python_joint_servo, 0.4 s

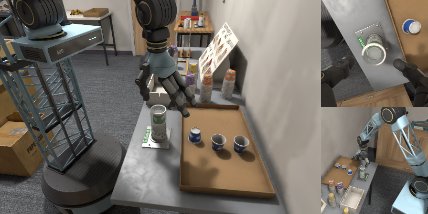R joints 0 34 -13 112 13 36 -12, 654 -108 1023, -1 1 -100, 99 -15 -1, 76, tips 0 -51 176, 30 120 160, 0 48 178, -30 120 160. Torso joints 619. Base. Camera 896 -613 1387, -34 74 -58, 91 41 -2
arm.servo_j([0.008, 0.588, -0.220, 1.958, 0.221, 0.630, -0.218])
arm.gripper.move(0.076)
arm.move_thumb(0.000, -0.051, 0.176)
arm.move_index(0.030, 0.120, 0.160)
arm.move_middle(0.000, 0.048, 0.178)
arm.move_ring(-0.030, 0.120, 0.160)
torso.move(0.619)
base.move(0.000, 0.000, 0.000)

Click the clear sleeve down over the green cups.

arm.servo_j([-0.010, 0.513, -0.242, 1.939, 0.189, 0.727, -0.191])
arm.move_thumb(0.000, -0.052, 0.176)
arm.move_index(0.030, 0.124, 0.157)
arm.move_middle(0.000, 0.049, 0.178)
arm.move_ring(-0.030, 0.124, 0.157)
